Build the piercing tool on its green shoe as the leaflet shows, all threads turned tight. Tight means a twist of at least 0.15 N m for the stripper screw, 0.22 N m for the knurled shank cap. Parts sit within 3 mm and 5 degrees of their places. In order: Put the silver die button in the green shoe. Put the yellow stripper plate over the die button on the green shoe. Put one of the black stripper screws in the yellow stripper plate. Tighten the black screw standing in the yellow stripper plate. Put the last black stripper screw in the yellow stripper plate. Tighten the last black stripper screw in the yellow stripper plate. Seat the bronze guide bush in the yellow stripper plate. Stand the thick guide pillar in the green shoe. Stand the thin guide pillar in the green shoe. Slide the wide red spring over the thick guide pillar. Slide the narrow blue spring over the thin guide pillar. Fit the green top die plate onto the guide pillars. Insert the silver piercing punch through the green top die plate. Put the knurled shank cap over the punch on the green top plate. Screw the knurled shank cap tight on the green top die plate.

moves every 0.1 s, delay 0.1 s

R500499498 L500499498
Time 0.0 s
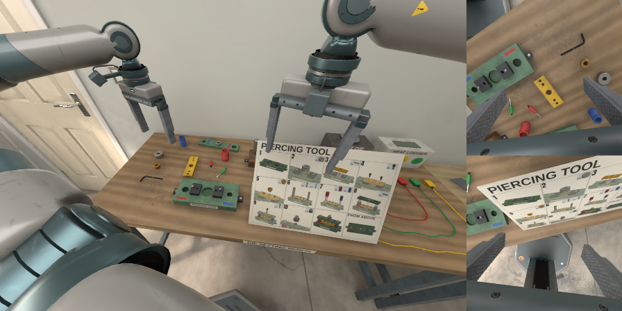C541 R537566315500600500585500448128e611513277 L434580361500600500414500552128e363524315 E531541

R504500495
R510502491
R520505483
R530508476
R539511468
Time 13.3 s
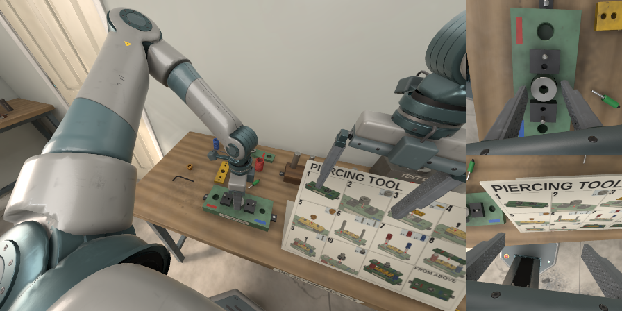C541 R562574294500600500586500448128e636521254 L504630327500600500516500599056e442513358 E531541

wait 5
L499500499
hold
hold
L500500499501500500460
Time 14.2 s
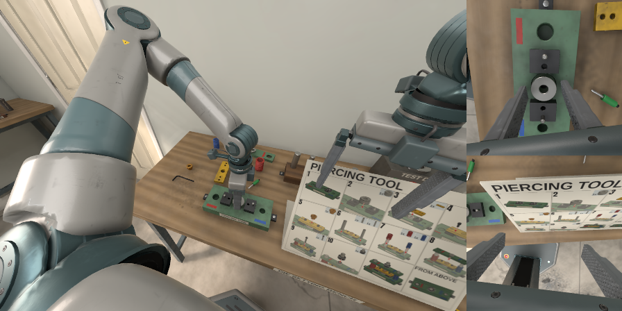C541 R562574294500600500586500448128e636521254 L503629327500600500516500599056e441512358 E531541

L500500499501500500460
L500500499500500500460
L499499499500500500484
hold
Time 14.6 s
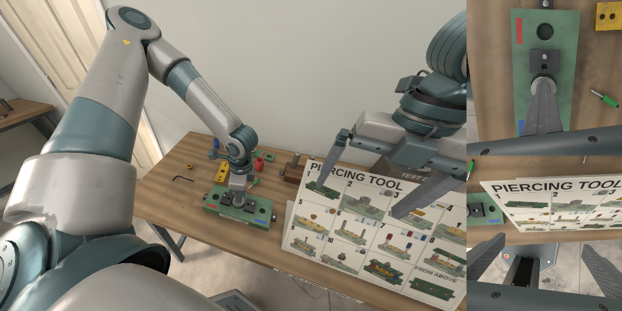C541 R562574294500600500586500448128e636521254 L503629327500600500516500599000e442512358 E531541

hold
L500502499
L500507498
L500512498
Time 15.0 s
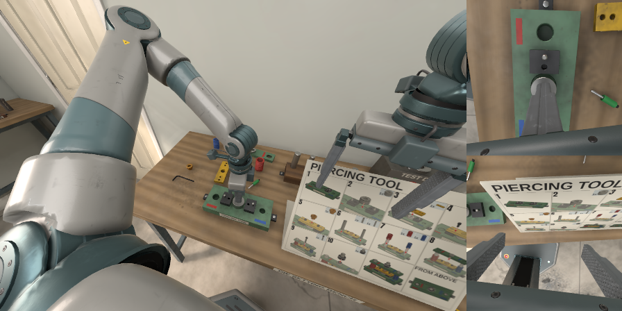C541 R562574294500600500586500448128e636521254 L503630327500600500516500599000e442512358 E531541

L500513499
L500518499
L500520499
L500519499
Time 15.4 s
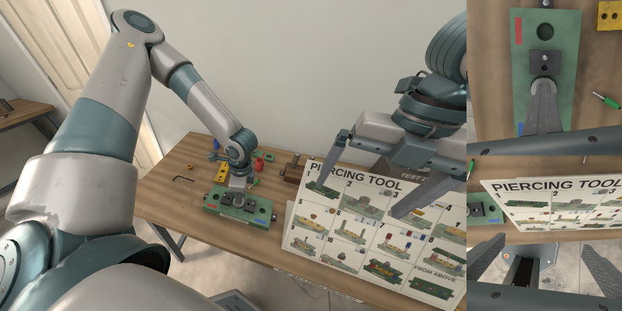C541 R563574294500600500586500448128e636521255 L504632328500600501516499599000e443513359 E531541

hold
L499516499
L499512499
L499508499e503509503
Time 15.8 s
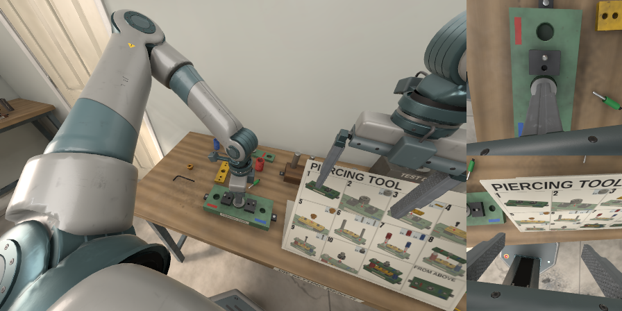C541 R563574294500600500586500448128e636522255 L504632328500600500517500599000e444514360 E531541

L500504499e501506503
L500502498
hold
hold
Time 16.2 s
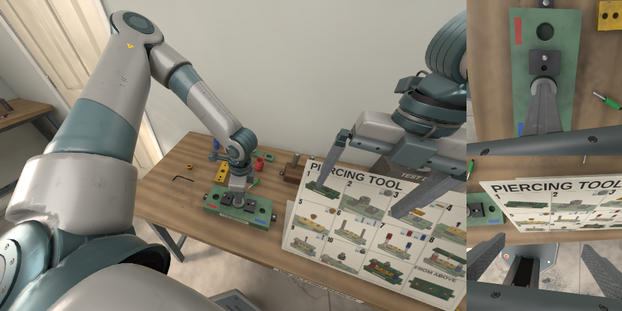C541 R563574294500600500585500448128e636522255 L503632327500600500516500599000e443514359 E531541

hold
L500502498500500500540
L500502498500500500540
L500502498500500500540
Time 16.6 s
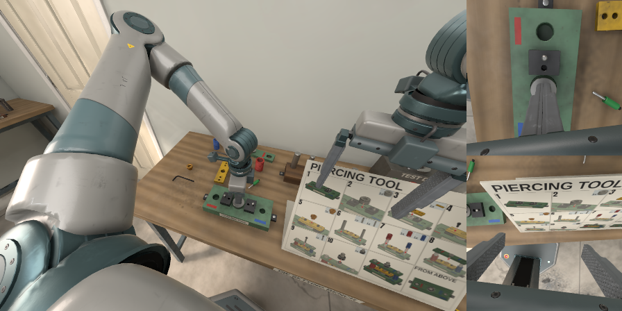C541 R562574294500600500586500448128e636521254 L504632328500600501516499599015e443514359 E531541

L499502496500500500538
hold
hold
L500498499
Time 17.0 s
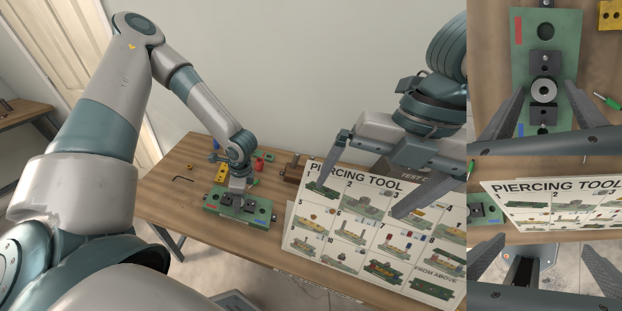C541 R562574294500600500586500448128e636521254 L503632327500600501516499599068e443514359 E531541

L500489500500499500500
L498480504500496500500
L494476516500485500500
L488479530500472500500
